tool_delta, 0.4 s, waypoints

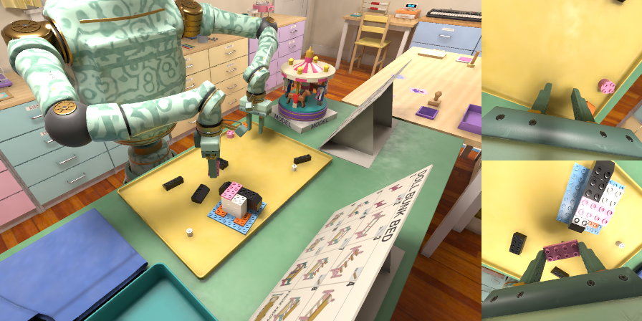R -86 485 591, -1 100 2, 4 2 -100, 63. L 48 529 867, 0 100 -1, -85 0 52, 39. Base. Camera 598, -1 62 78, 100 1 0

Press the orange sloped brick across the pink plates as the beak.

R572579496500501555490 L441570515499500542500 B500500500
